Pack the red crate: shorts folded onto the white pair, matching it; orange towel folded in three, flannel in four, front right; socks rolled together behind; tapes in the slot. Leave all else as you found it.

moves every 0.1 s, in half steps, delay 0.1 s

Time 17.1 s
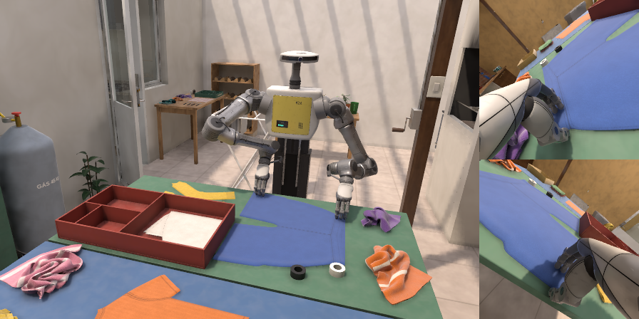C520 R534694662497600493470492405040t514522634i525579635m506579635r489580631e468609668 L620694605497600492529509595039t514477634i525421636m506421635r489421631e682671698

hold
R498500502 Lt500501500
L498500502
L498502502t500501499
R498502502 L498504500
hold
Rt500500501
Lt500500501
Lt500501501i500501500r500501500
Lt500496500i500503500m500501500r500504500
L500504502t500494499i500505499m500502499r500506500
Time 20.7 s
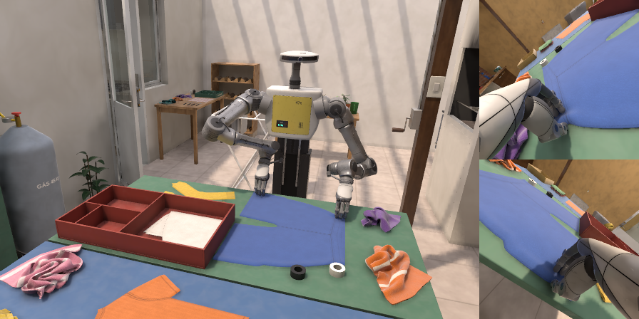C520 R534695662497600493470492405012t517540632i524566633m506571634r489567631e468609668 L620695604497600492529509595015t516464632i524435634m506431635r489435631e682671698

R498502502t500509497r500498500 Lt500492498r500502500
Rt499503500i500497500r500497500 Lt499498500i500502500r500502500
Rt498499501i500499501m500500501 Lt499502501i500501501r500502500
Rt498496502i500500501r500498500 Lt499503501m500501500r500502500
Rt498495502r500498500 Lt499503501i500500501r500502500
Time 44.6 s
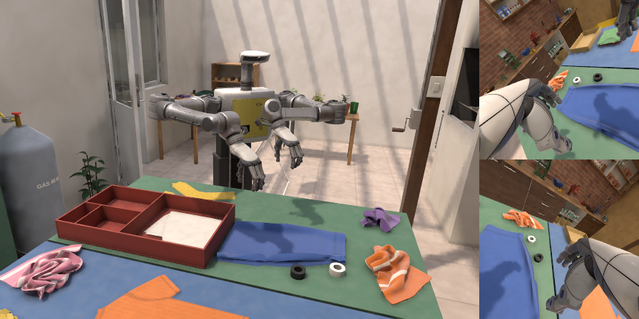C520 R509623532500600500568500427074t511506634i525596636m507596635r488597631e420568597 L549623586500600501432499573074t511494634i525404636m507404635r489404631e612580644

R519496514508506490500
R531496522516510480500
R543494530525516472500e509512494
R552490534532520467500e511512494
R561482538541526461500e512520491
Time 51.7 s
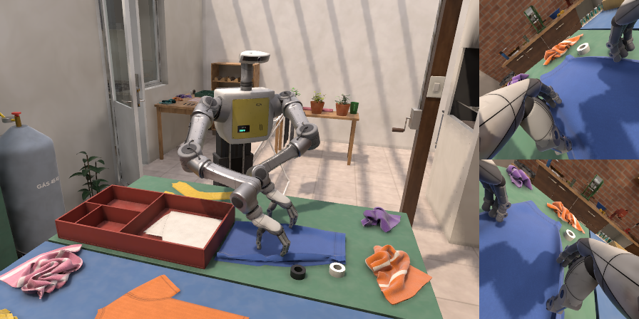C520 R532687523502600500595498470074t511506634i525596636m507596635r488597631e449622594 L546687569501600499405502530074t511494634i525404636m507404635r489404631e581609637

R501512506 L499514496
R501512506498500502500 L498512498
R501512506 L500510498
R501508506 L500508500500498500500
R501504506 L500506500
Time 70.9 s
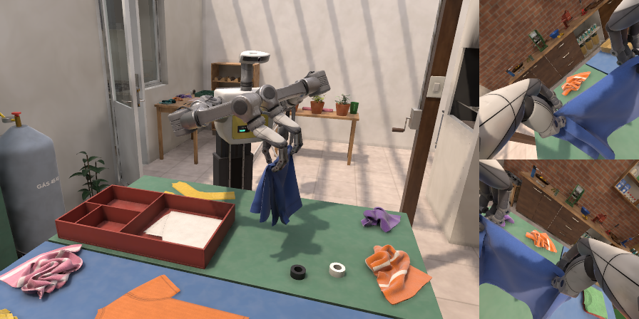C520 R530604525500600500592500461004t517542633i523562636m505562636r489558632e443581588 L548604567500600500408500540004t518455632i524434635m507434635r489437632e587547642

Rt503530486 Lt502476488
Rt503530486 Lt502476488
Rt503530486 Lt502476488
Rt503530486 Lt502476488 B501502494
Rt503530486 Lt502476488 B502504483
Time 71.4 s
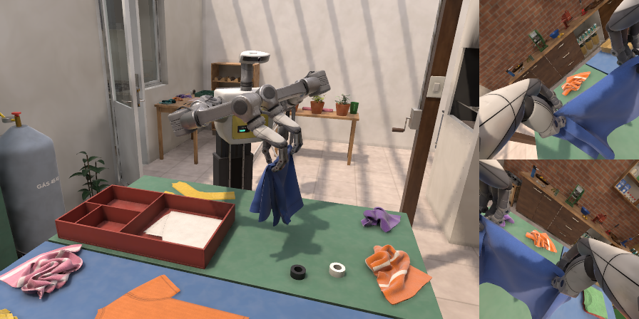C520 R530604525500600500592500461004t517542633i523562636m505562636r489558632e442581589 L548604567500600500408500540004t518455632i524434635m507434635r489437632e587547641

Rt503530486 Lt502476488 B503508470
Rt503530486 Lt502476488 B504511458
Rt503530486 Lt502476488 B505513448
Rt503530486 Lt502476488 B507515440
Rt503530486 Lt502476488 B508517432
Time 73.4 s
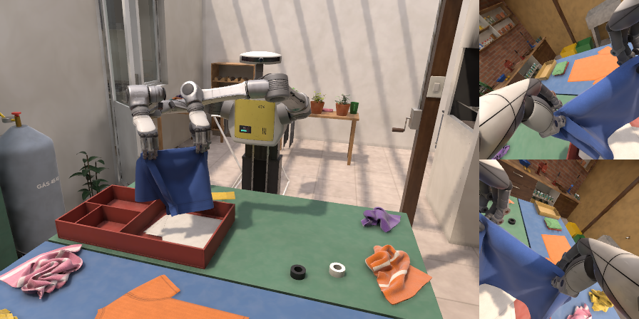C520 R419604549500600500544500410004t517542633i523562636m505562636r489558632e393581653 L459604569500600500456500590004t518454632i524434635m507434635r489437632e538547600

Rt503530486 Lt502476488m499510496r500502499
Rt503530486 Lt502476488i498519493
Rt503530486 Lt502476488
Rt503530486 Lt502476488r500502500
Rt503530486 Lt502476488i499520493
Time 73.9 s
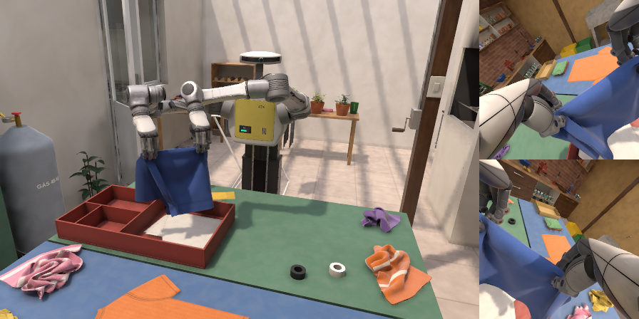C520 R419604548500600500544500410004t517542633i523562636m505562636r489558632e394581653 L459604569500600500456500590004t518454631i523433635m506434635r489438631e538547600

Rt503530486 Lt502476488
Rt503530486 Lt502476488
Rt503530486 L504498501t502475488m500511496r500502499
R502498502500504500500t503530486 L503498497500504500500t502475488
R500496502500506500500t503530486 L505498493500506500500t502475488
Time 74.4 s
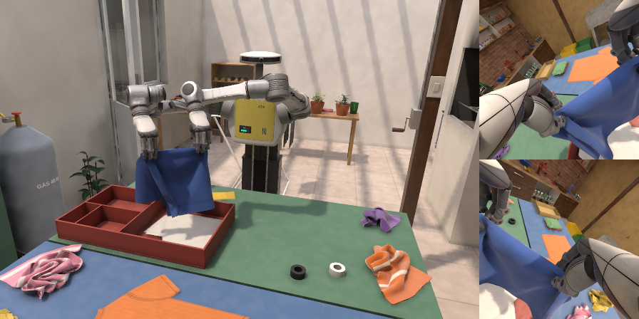C520 R419604548500600500544500410004t517542633i523562636m505562636r489558632e393581653 L460604568500600500456500590004t518454632i524434636m507435636r489438632e538547600

R500496502500510500500t503530486 L508496488500508500500t503475488i498520492r500502499
R500496502500514500500t503530486 L509496484500512500500t503474488
R498496500500516502500t503530486 L508498478500516500500t503474488
R498496500500516502500t503530486 L509498474500518500500t503474487m499511495r500503500
R498496500498518500500t503530486 L509498474500518502500t503474487i499521492
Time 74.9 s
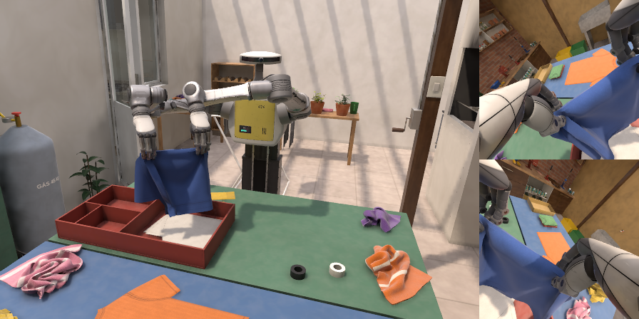C520 R418604548500600500534500406004t517542633i523562636m505562636r489558632e393581654 L460604563501600500466500594003t518454632i523434636m507435636r488438632e542548598

R498498500498518500500t503530486 L507498474500518502500t503474487
R498498502500518500500t503530486 L507496474498518500500t503474487
R498496502500518500500t503530486 L507496474498518500500t503474487
R500496502500518500500t503530486 L504496472500518502500t503474487
R500496502500518502500t503530486 L504498472500518502500t503474487
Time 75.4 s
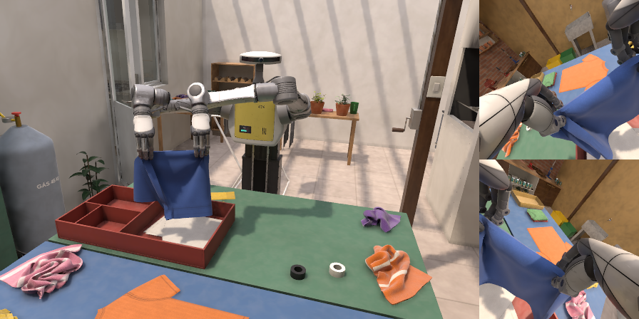C520 R416604548500600500517500402004t517542633i523562636m505562636r489558632e392581655 L461604556501600500482500598004t518454632i525434636m506435636r488439632e547550595

R502498502500518502500t503530486m500488495 L504496472500520500500t503474487
R502496502500518500500t503530486 L504496472498520500500t503474487
R502496502500520500500t503530485 L504496472498518502500t503474487
R502496502498520500500t503530485i499479491m500487494 L504498472500518502500t503474487
R502496502498518500500t503530485 L502498473500518502500t503474487m500512495e505508495
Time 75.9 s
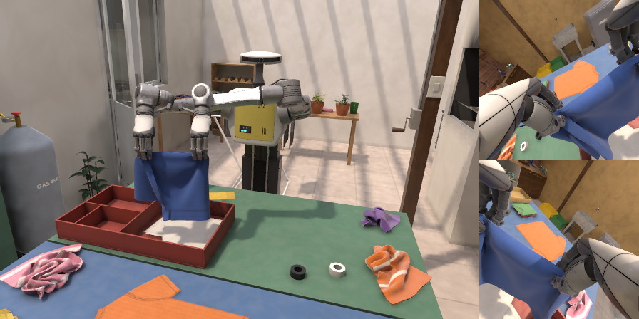C520 R416604548500600500500500400004t517542633i523562636m506562636r489558632e392581655 L461604548501600500500500600004t518454632i525434636m506435636r488440632e551552593

R502498502500518502500t503530485 L502496473498518500500t503474487
R502498502500518502500t504531486r500496499 L501496475498518500500t503474487
R504496501500518500500t504531486 L501498475500518502500t503474487
R506496501500518500500t504531486 L500496473500518502500t503474487
R507496503500516500500t504531485 L500496473498518502500t503474487
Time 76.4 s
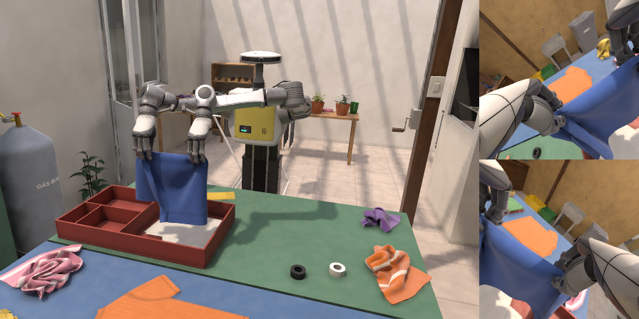C520 R416604547500600500483500401004t517541634i527561636m506562636r489557632e393581653 L461604540500600500517500599003t518454632i525434636m507435636r488440632e552554592

R507496503500514500500t504532485 L501496477498516500500t503474487
R504496501500512502500t504532485 L502496481500512500500t503474487
R504496501500510502500t504532485 L502498489500510500500t503474487
R503496503500506500500t504532485e505494495 L503498493t503474487
Rt504532485 L502498498498502502500t503474487
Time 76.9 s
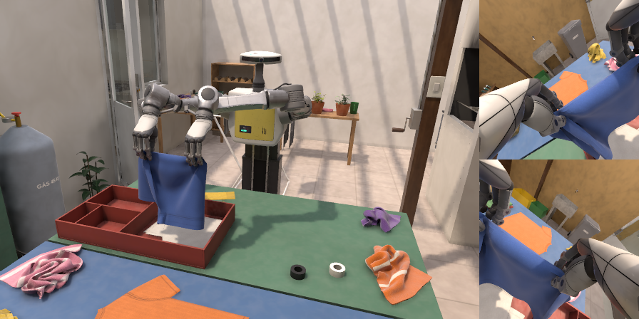C520 R416604547500600500472500404004t517542634i527561636m506563636r489557632e394580652 L460604534501600500529500596003t518454632i525434636m507435636r488440632e552556591

R503496503500502500500t504532485 Lt503474487
Rt504531485 Lt503474487
Rt504532485 Lt503474487
Rt504532485 Lt503474487
Rt504532485 Lt503474487
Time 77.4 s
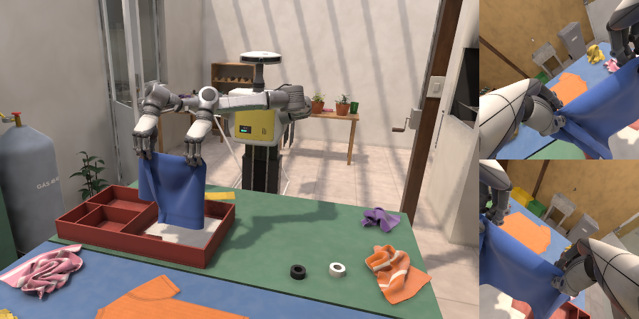C520 R416604547500600500470500404004t517542634i527561636m506563636r489557632e394580652 L460604534500600500529500596003t518454632i525434636m507435636r488440632e553556591

Rt504532485 L505496503500502500500t503474487
Rt504532485 Lt503474487
Rt504532485 Lt503474487
Rt504532485 Lt503474487
Rt504532485 Lt503474487
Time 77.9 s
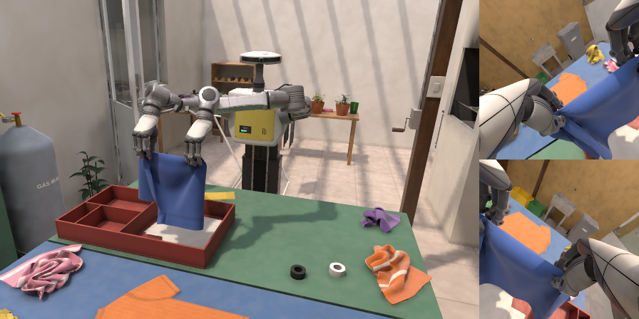C520 R416604547500600500471500404004t517542634i527561636m506563636r489557632e394580652 L460604534500600500530500596003t518454632i525434636m507435636r488440632e553556591

Rt504532485 Lt503474487
Rt504532485 Lt503474487
Rt504532485 Lt503474487
Rt504532485 Lt503474487
Rt504532485 Lt503474487
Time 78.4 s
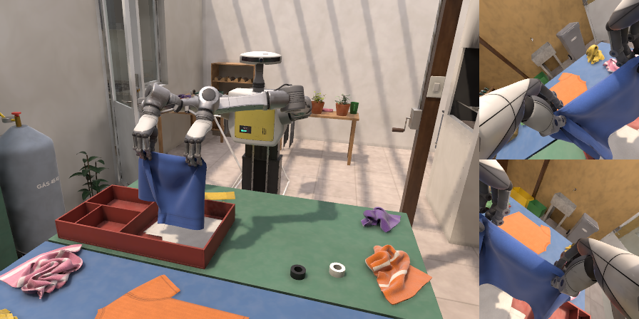C520 R416604547500600500471500404004t517542634i527561636m506563636r489557632e394580652 L460604534500600500530500596003t518454632i525434636m507435636r488440632e553556591

Rt504532485 Lt503474487
Rt504532485 Lt503474487
Rt504532485 Lt503474487
Rt504532485 Lt503474487
Rt504532485 Lt503474487
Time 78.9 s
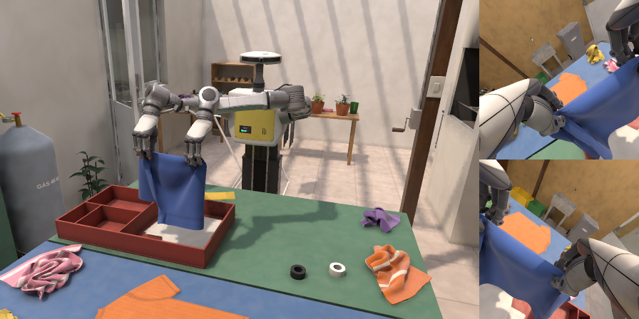C520 R416604547500600500471500404004t517542634i527561636m506563636r489557632e394580652 L460604534500600500530500596003t518454632i525434636m507435636r488440632e553556591

Rt504532485 Lt503474487
Rt504532485 Lt503474487
Rt504532485 Lt503474487
Rt504532485 Lt503474487
Rt504532485 Lt503474487
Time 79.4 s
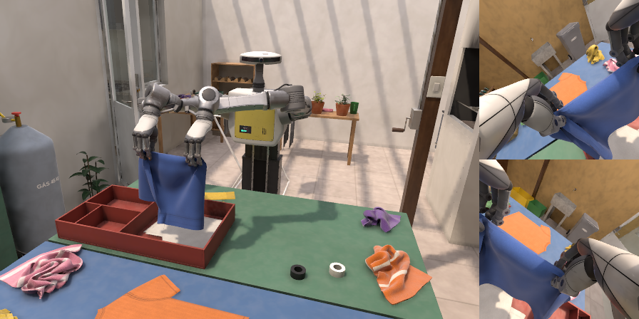C520 R416604547500600500471500404004t517542634i527561636m506563636r489557632e394580652 L460604534500600500530500596003t518454632i525434636m507435636r488440632e553556591

Rt504532485 Lt503474487
Rt504532485 Lt503474487
Rt504532485 Lt503474487
Rt504532485 Lt503474487
Rt504532485 Lt503474487
Rt504532485 Lt503474487
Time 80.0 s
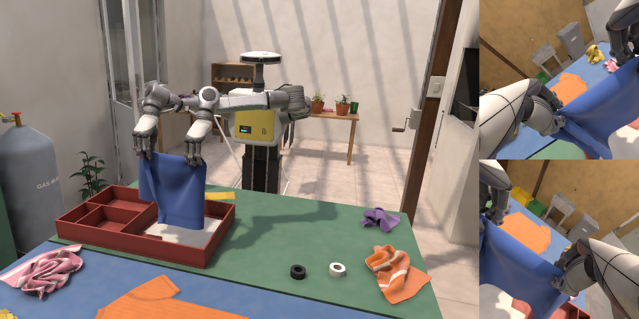C520 R416604547500600500471500404004t517542634i527561636m506563636r489557632e394580652 L460604534500600500530500596003t518454632i525434636m507435636r488440632e553556591

R502498502t504532485 Lt503474487
R502502498t504532485 L502502500t503474487
R501506494t504532485 L499508494t503474487
R498512490498500500500t504532485 L498514490498500500500t503474487
R496516489t504532485 L497516488t503474487
R495522487496500501500t504531485 L497520486496500501500t503474487
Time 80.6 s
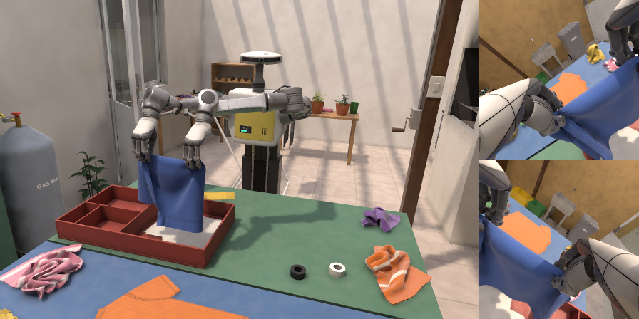C520 R415607545500600499471500404004t517542634i527561636m506563636r489557632e395582651 L459607531500600499529501596003t518454632i525434636m507435636r488440632e551559591

R497524486497500503500t504531485 L497524486t503474487
R497526488495500503500t504532485 L498528490497500503500t503474487
R498526490t504532485 L498528492495502503500t503474487e487520497
R499528494496500501500t504531485 L499528494t503474487
R500526498494500501500t504531485 L499526496496500501500t503474487
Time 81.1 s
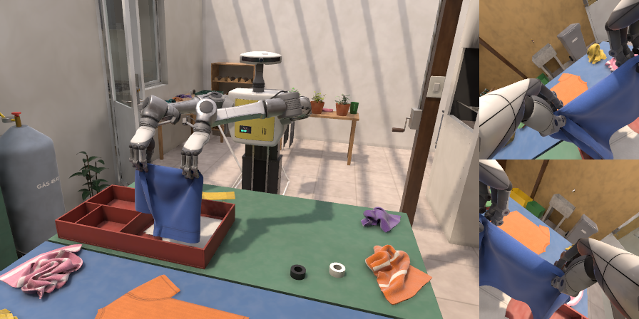C520 R414615541499600496471496405004t517542634i527561636m506563637r489557632e395587651 L457615528499600496530504595003t518454632i526434636m507435636r488440632e549563590

R500528500494500501500t504531485 L502526500494500501500t503474487
R500526500494500501500t504531485 L502526502495500503500t503474487
R504526501494500501500t504531485 L504528501495500503500t503474487
R505528503494500501500t504531485 L505528503t503474487
R504528509495500503500t504531485 L506528509494500501500t503474487
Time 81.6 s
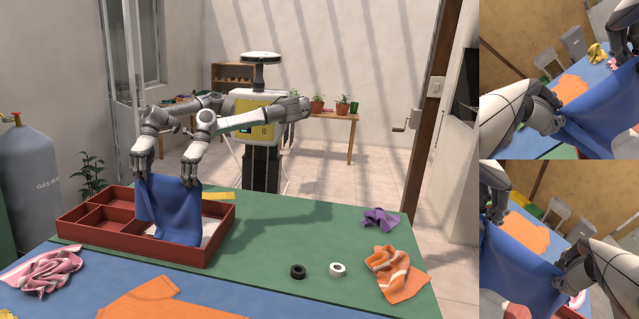C520 R413623540498600491471491405004t517542634i527561636m506563637r489557632e394593653 L457624527498600492530508595003t518454632i526434636m507435636r488440632e550569589

R505528515495500503500t504531485 L505526515493500504500t503474487
R508524519494500501500t504531485 L508526519495500503500t503474487
R510524520494500501500t504531485 L511526522496500501500t503474487e507512496
R509522523t504531485 L511524522496502501500t503474487
R509520523496500501500t504531485 L509520523497502503500t503474487
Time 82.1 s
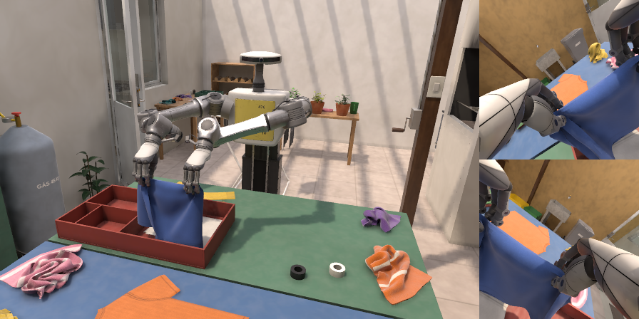C520 R414631545496599486471486405004t517542633i527561636m506563637r489557633e391599658 L458631531496599487530514595003t518454632i526434636m507435636r488440632e554572588

R509518525t504531485 L511518524497500503500t503474487
R510516527498500500500t504531485e491512516 L512516528t503474487
R511514530498500500500t504531485e490510519 L513516530498500500500t503474487
R513514530t504531485e491510516 L511514530t503474487
R511514530498500500500t504531485 L511514530t503474487
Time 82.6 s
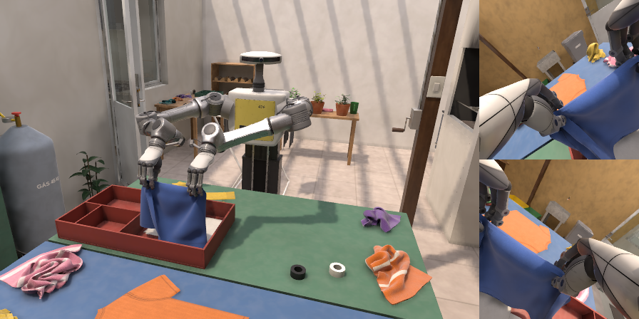C520 R416636551495599484471483406004t517542633i527561636m506563637r489557633e387602664 L460636538495599484529517594003t518454632i526434636m507435636r488440632e558574586

R511516530t504531485 L512516528498500500500t503474487
R512516528t504531485 L512516528t503474487
R512518526t504531485 L510518527t503474487
R509516525t504531485 L510518527t503474487e502504500
R510518527t504531485 L510518527t503474487e502504500
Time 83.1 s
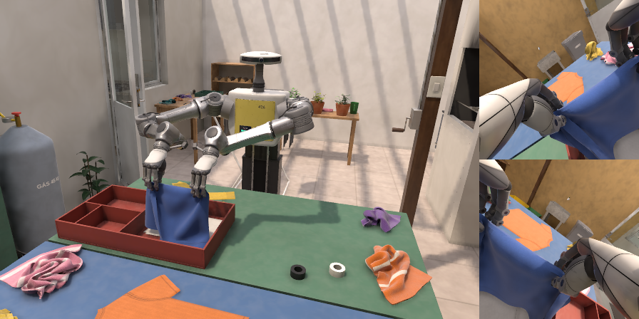C520 R419641558495598483471483406004t517542633i527561636m506563637r489557633e385605669 L462641545495598483529518594003t518454632i526434636m507434636r488440632e561576586

R510518527t504531485 L512516526t503474487e504510499
R510518527t504531485 L512518526t503474487
R509518525t504531485 L511518524t503474487
R509516523t504531485 L509518523t503474487
R509518523t504531485e500504508 L509518523t503474487
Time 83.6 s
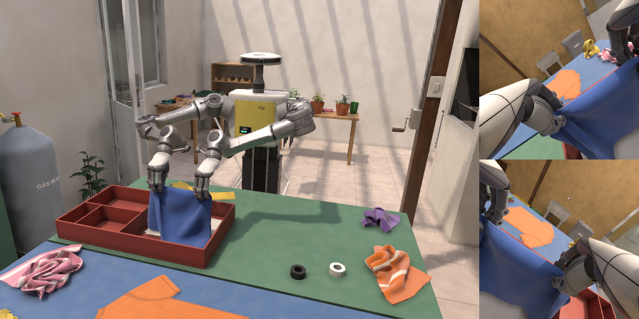C520 R421647565495598483471483406004t517542633i527561636m506563637r489557633e383609673 L464647551495598483529518594003t518454632i526434636m507434636r488440632e562579585

R508514519t504531485 L508516519t503474487
R507510515t504531485 L507510515t503474487
R506508511t504531485 L506508511t503474487
Rt504531485 Lt503474487
R503498503t504531485 Lt503474487
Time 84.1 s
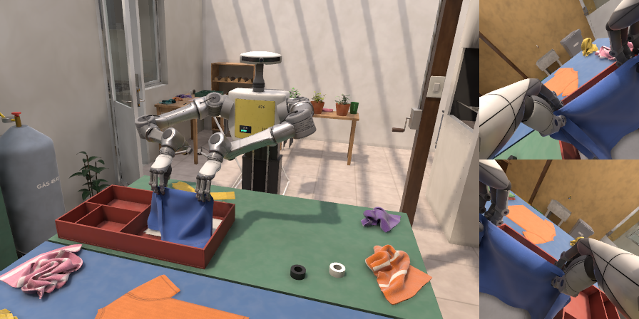C520 R421650568495599483471483406004t517542633i527561636m506563637r489557633e383610676 L465650555495598483529517594003t518454632i526434636m507434636r488440632e563580585

Rt504531485 Lt503474487
Rt504531485 Lt503474487
Rt504531485 Lt503474487
Rt504531485 Lt503474487
Rt504531485 Lt503474487
Rt504531485 Lt503474487
Rt504531485 Lt503474487
R502496498498500502500t504531485 L502496500t503474487
R501494496t504531485 L502494498498500500500t503474487
R500492492496500501500t504531485 L500492492496500501500t503474487
R499490488494500501500t504531485 L497492488496500501500t503474487
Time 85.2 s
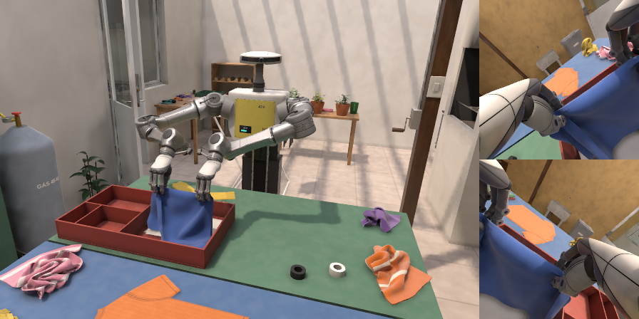C520 R421650567495598483471482406004t517542633i527561636m506563637r489557633e383610675 L465649554495598483529518594003t518454632i526434636m507434636r488440632e562580585

R499490486495500503500t504531485 L497490486494500501500t503474487
R496488482495500503500t504531485 L497490484495500503500t503474487
R496490480493500504500t504531485 L496492480495500503500t503474487
R496492480493500504500t504531485 L496492480492500502500t503474487
R496494480492500502500t504531485 L496494480492500502500t503474487
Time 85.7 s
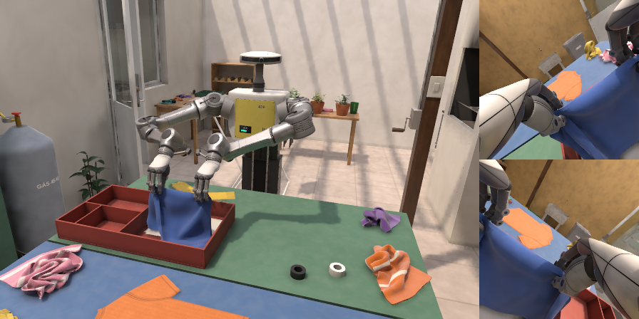C520 R420648562492597478472476407004t517542633i527561636m506563637r489557633e384611673 L463648549493597478529523593003t518454632i526434636m507434636r488440632e561581585

R496494480492500502500t504531485 L496496480493500504500t503474487
R496498480492500502500t504531485 L495498478493500504500t503474487
R495500478491500504500t504531485 L497500476491500504500t503474487
R495500477491500504500t504531485 L495500478491500504500t503474487e488506503
R495500478492500502500t504531485 L495500478492500502500t503474487e486506501
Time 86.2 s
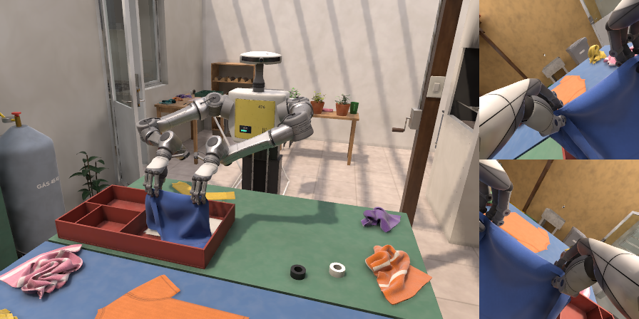C520 R418648555490595471472469409004t517542633i527561636m506563637r489557633e386614671 L461648542491595471528530591003t518454632i526434636m507434637r488440632e560583585

R496498482494500501500t504531485 L496498482494500501500t503474487
R497500486494500501500t504531485 L499502486495500503500t503474487
R500506490t504531485 L500506492t503474487
R503510495t504531485 L501510496t503474487i496522491r500502499
R502510500t504531485 L502512500t503474487
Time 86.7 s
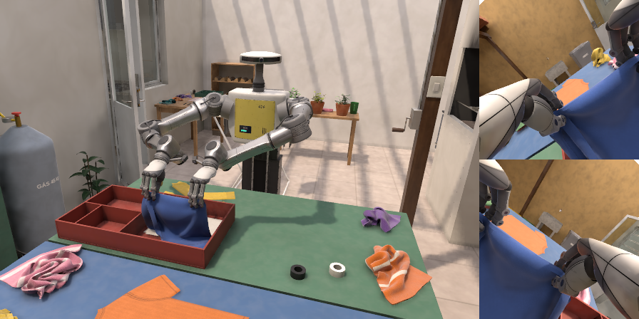C520 R416649551490594467473466410004t517542633i527561636m506563637r489557633e388616670 L460649538490594467527534590003t518453632i526434636m507434637r488440632e558586586

R500508502t504531485 L502510502t503474487
R502504502t504531485 Lt503474487
Rt504531485 L502498502t503474487
Rt504531485 Lt503474487
Rt504531485 Lt503474487
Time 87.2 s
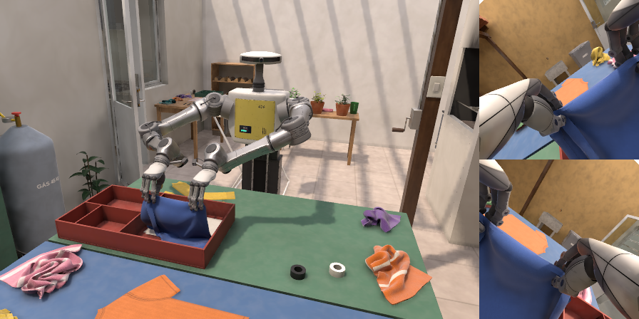C520 R416651550490594467473466410004t517542633i527561636m506563637r489557633e388617670 L460651537490594467527534590003t518453632i524433636m507435636r488440632e558587586

Rt504531485 Lt503474487
Rt504531485 Lt503474487
Rt504531485 Lt503474487
Rt504531485 L502496502t503474487
Rt504531485 Lt503474487
Rt504531485 L502496502500500500500t503474487
Rt504531485 L502498502t503474487
Rt504531485 Lt503474487
R502496502t504531485 L502496502t503474487
R502492500t504531485 L502490500t503474487
R502486498t504531485 L502486498t503474487
R499480496t504531485 L501480496t503474487
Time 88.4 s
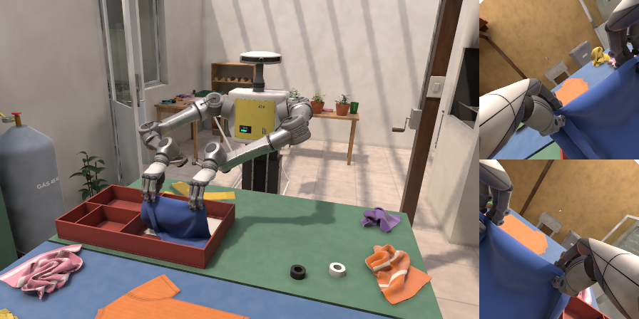C520 R416650550490594467473466410004t517542633i527561636m506563637r489557633e388617669 L459650537490594467528534590003t518453632i524433636m507435636r488440632e558586586

R499476494t504531485 L501476494t503474487
R500470492502500500500t504531485e501474484 L500472492502500500500t503474487
R500468490t504531485e502474481 L500472490t503474487
R497468488t504531485 L499468488t503474487
R499470488502500500500t504531485 L499468488500500500500t503474487e492480502
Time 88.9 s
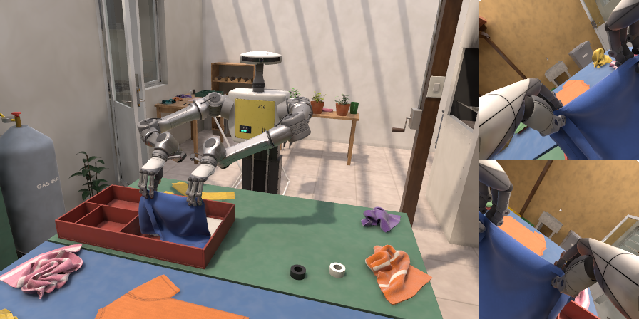C520 R415643547490594468472467410004t517542633i527561636m506563637r489557633e388611667 L458643534490594468528533590003t518453632i524433636m507435636r488440632e558583586

R497470488t504531485 L499470486502500500500t503474487
R497470488502500502500t504531485 L499472488t503474487
R499472488t504531485 L497472488502500500500t503474487
R499468486502500500500t504531485 L499468484t503474487
R497468486t504531485 L499470486502500500500t503474487
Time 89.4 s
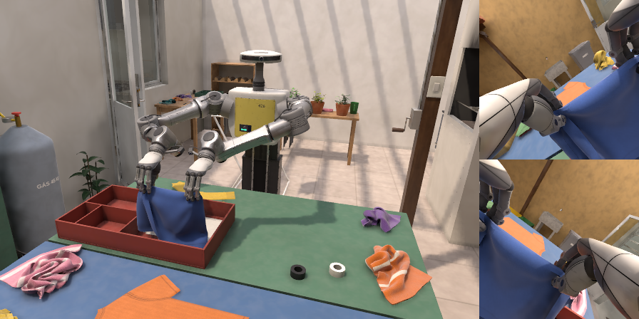C520 R414636543491595471472469409004t517542633i527561636m506563637r489557633e389606663 L457636530491595470528531591003t518453632i524433636m507435636r488440632e556578586

R497468486504500499500t504531485 L499470486504500499500t503474487
R497466484504500499500t504531485 L497466486504500499500t503474487
R499466484504500499500t504531485 L497466484504500499500t503474487
R499470484504500499500t504531485 L496470482504500499500t503474487
R498476482t504531485 L496476482t503474487
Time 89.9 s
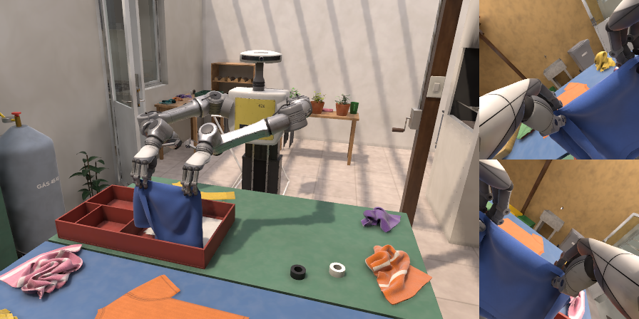C520 R413629539492596474472473408004t517542633i527561636m506563637r489557633e391600658 L456629525492596474528527592003t518453632i524433636m507435636r488440632e553574587

R495484478502500500500t504531485 L496482480502500500500t503474487e477496509
R495488475t504531485 L497490476t503474487e471502508
R494492471t504531485 L494494471t503474487e467510509
R495494475t504531485 L495496475t503474487
R497504488t504531485 L499502488t503474487
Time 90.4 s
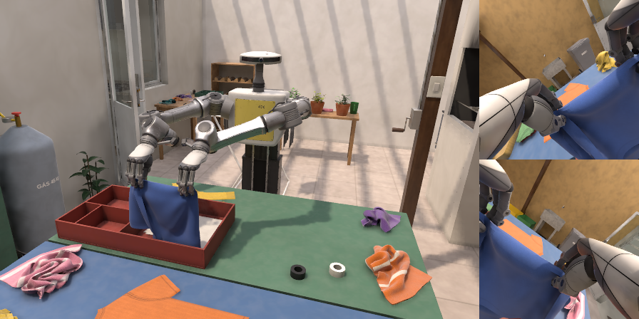C520 R410627531492597476472475407004t517542633i527561636m506563637r489557632e395598652 L453627518493597476529525592003t518453632i524433636m507435636r488440632e548573589

R502510500t504531485 L504510499t503474487
R506522507t504531485 L506522507t503474487
R506530511t504531485 L507530513t503474487
R507530513t504531485e499512504 L507530515t503474487
R508524517t504531485e496510509 L507526515t503474487
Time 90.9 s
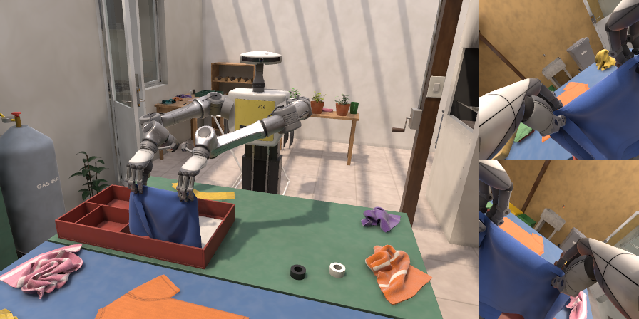C520 R411634532492597475472474407004t517542633i527561636m506563637r489557632e395602654 L454633519492597475528526592003t518453632i524433636m507435636r488440632e549577589

R507520521t504531485 L508522519t503474487
R507520523t504531485 L511520522t503474487
R509518523t504531485 L509520525t503474487
R509520523t504531485 L509520521t503474487
R509522521t504531485 L509522521t503474487
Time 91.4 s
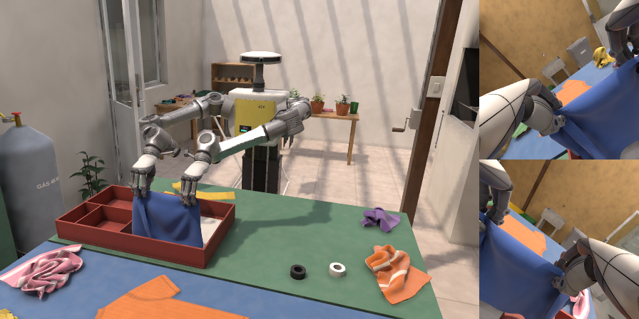C520 R412640537492597475472474408004t517542633i527561636m506563637r489557632e392606658 L455640524492597475528526592003t518453632i524433636m507435636r488440632e552580588

R508522519t504531485 L510522520t503474487
R508522519t504531485 L510522518t503474487e500512500
R508520517t504531485 L508520517t503474487e498512500
R507518515t504531485 L505518515t503474487e496512501
R505514513t504531485 L505516513t503474487
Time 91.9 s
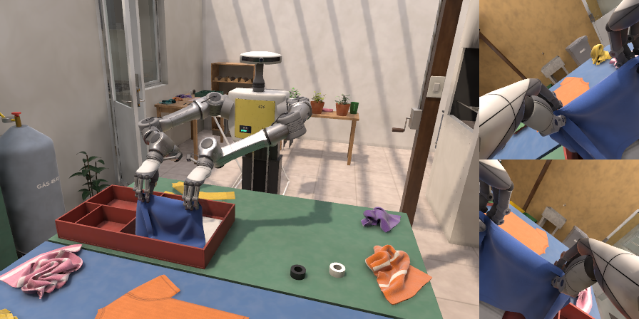C520 R413646542492597475472474408004t517542633i527561636m506563637r489557632e391610661 L457646528492597475528526592003t518453632i524433636m507435636r488440632e553583587

R504510509t504531485 L506510511t503474487
R503504505t504531485 L506506507t503474487
Rt504531485 Lt503474487
R503498503t504531485 Lt503474487
Rt504531485 Lt503474487
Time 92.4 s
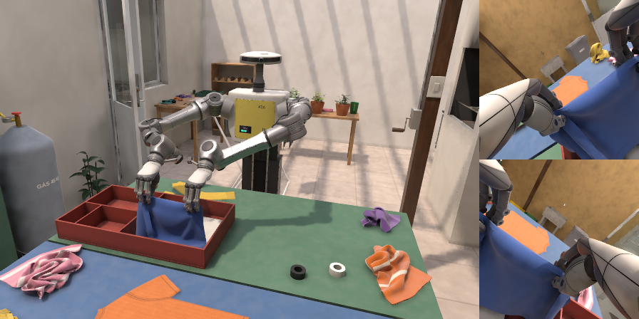C520 R414648543492597475472474408004t517542633i527561636m506563637r489557632e391611662 L457648530492597475528526592003t518453632i524433636m507435636r488440632e554584587

Rt504531485 Lt503474487
Rt504531485 Lt503474487
Rt504531485 Lt503474487
Rt504531485 Lt503474487
Rt504531485 Lt503474487
Rt504531485 Lt503474487
R505498505t504531485 L505498505t503474487
R506500509t504531485 L506500509t503474487
R507504513t504531485 L507504513t503474487
R508506517500502500500t504531485 L508508517t503474487
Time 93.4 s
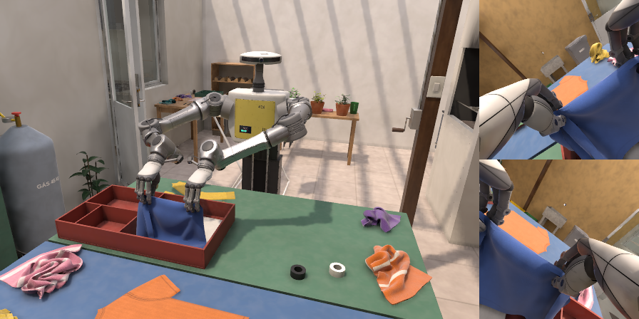C520 R414649544492597475472474408004t517542633i527561636m506563637r489557632e390612663 L457649530492597475528526592003t518453632i524433636m507435636r488440632e555584587

R509510521t504531485 L510508520t503474487
R509510525t504531485 L511508524t503474487
R510510528t504531485 L510510527t503474487
R512508528t504531485 L510510528t503474487
R512508528t504531485 L510508528t503474487e500504498
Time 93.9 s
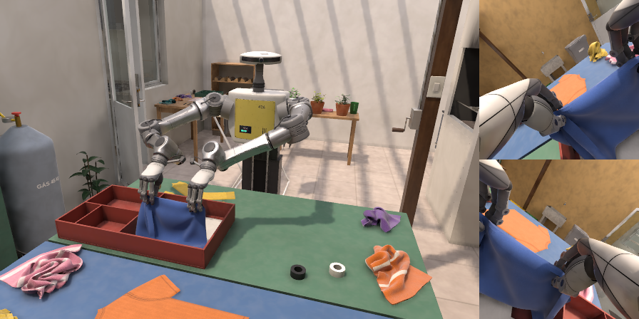C520 R416652550492597475471474408004t517542633i527561636m506563637r489557633e388614667 L459652536492597475528526592003t518453632i524433636m507435636r488440632e557586586

R510508528t504531485 L512508528t503474487e504502499
R510508528t504531485 L512508528t503474487e502506498
R510508528t504531485 L512510528t503474487e504508499
R512508528t504531485 L510508528t503474487
R512510528t504531485 L510508528t503474487
